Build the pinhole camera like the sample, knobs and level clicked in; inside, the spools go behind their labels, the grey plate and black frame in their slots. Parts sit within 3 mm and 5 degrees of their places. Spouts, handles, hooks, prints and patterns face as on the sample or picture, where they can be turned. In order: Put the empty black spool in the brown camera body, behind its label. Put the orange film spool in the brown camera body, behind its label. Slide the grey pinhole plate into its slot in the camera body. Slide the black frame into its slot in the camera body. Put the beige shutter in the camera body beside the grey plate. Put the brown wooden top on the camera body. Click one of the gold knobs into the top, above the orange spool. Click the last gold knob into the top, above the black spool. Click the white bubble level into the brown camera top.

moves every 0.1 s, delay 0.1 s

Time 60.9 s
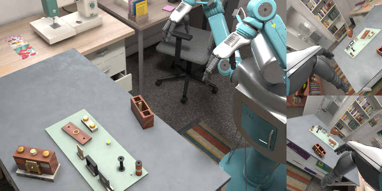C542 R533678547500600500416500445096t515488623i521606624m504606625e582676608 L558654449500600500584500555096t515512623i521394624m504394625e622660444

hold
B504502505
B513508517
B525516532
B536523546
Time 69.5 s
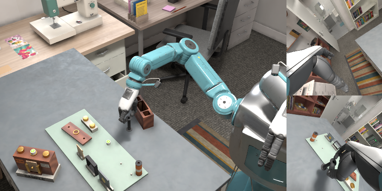C542 R482729478500600499440499420010t518529607i518563608m506545564e549697547 L576654373500600500560500580096t515512623i521394624m504394625e638660391

R509491553
R510491553
R510492553
R509496550
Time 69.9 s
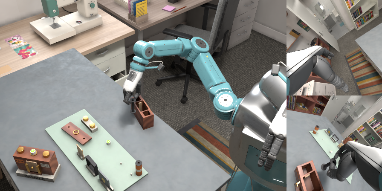C542 R486725501500600499440499420010t518529607i518563608m506545564e560701552 L576654373500600500560500580096t515512623i521394624m504394625e638660391

R507501544
R505504532e509512505
R503506517e503513504
R501505506e500510502
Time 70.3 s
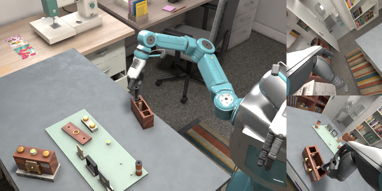C542 R489726517500600499440499420010t518529607i518563608m506545564e564706555 L576654373500600500560500580096t515512623i521394624m504394625e638660390

hold
hold
hold
hold
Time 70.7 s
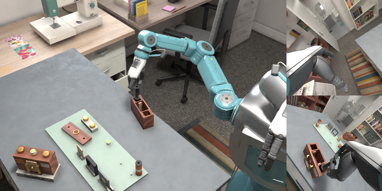C542 R489727518500600500440500420010t518529607i518563608m506545564e564707555 L576654373500600500560500580096t515512623i521394624m504394625e638660391

R500501500499500499500
R500502501
R500505501
R500507500500500499500
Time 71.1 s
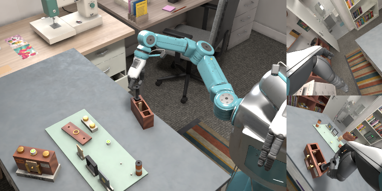C542 R489728518501600499440500420010t518529607i518563608m506545564e564707555 L576654373500600500560500580096t515512623i521394624m504394625e638660391

R500508500
R500509500
R500512500
R500515500
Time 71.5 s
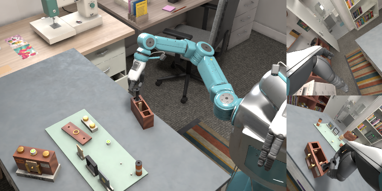C542 R489732518502600499440500420010t518529607i518563608m506545564e564709555 L576654373500600500560500580096t515512623i521394624m504394625e638660391

R500516500
R500516500
R500517500
R500516500
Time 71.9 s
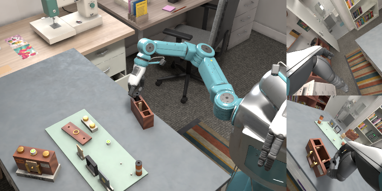C542 R489739518502600499440500420010t518529607i518563608m506545564e566711556 L576654373500600500560500580096t515512623i521394624m504394625e638660391

R500515500
R500512500
R500507500
hold
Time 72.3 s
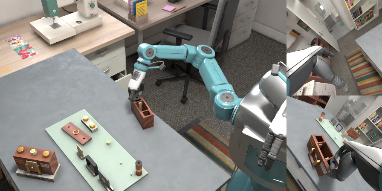C542 R489744518502600499440500420010t518529607i518563608m506545564e567713556 L576654373500600500560500580096t515512623i521394624m504394625e638660391

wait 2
R500500500t499501499i500497499
Rt499500500i500499500
R500501500t500499500i500501500
Rt500498500i500502500
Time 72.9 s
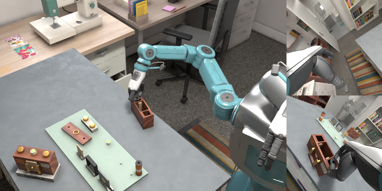C542 R489744518502600499440500420010t517529607i518563608m506545564e567713556 L576654373500600500560500580096t515512623i521394624m504394625e638660391

Rt500497501i500503500
Rt499493500i499507500m500499504
Rt499495500m500500506
Ri499505499m500500506
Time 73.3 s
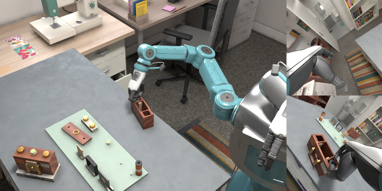C542 R489744518502600499440500420017t517524607i517568608m506544566e567713556 L576654373500600500560500580096t515512623i521394624m504394625e638660391

Rm500500506
Rt500500499
Rm500499503
Rm500500502
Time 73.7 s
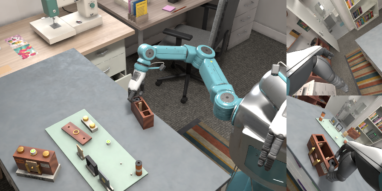C542 R489744518502600499440500420020t517522606i517572607m506543573e567713556 L576654373500600500560500580096t515512623i521394624m504394625e638660391

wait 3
R500499500
R500494500
R500488500
R500479497
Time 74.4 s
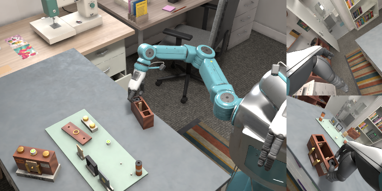C542 R489743518502600499440500420020t517522606i517572607m506544574e566713556 L576654373500600500560500580096t515512623i521394624m504394625e638660391

R500469492
R501470488
R501482485
R500494487
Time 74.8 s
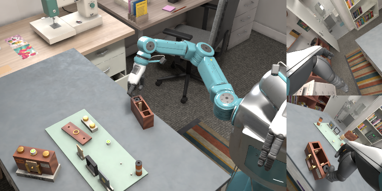C542 R489732515502600499440500420020t517522606i517572607m506544574e564708555 L576654373500600500560500580096t515512623i521394624m504394625e638660391

hold
R500500499
hold
hold
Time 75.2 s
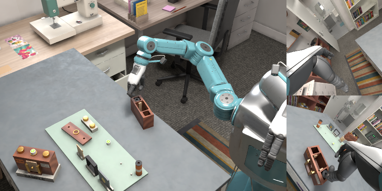C542 R489731512502600499440500420020t517522606i517572607m506544574e563708555 L576654373500600500560500580096t515512623i521394624m504394625e638660391

hold
hold
hold
R500500501
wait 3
Rt500500502i500501503m500500501
Rt501495509i500508511m499501512
Rt502483517i502521517m499514535
Rt500472516i503529514m499537547
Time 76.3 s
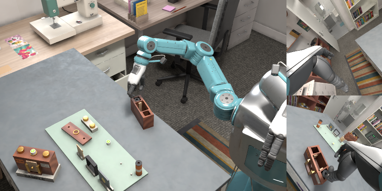C542 R489731512502600499440500420030t518517615i516581619m505544588e563708555 L576654373500600500560500580096t515512623i521394624m504394625e638660391

Rt500471508i505525505m501558538
Rt498482501i505510500m501545518
Rt498491498i505504499m501528502
Ri503504499m501513499
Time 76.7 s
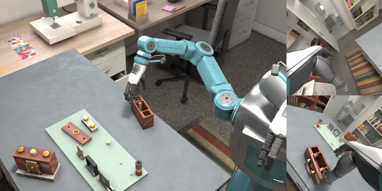C542 R489731512502600499440500420095t516490623i522601626m506599625e563708555 L576654373500600500560500580096t515512623i521394624m504394625e638660391

hold
R500500499t499507501i500498500m500496500
R500500493t500513501i500491501m500487500
R500500485t500517501i500488501
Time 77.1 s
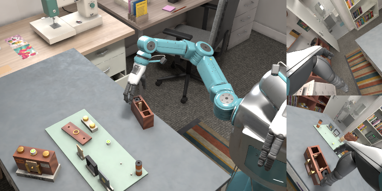C542 R489731511502600499440500420091t515494624i523601625m506599625e563708555 L576654373500600500560500580096t515512623i521394624m504394625e638660391

R501501471t500514500i500488500m500488500
R501502458t500513500i500489500m500488500
R501503450500500501500t500512500i500489500m500488500
R501502448t500507500i500488500m500489500
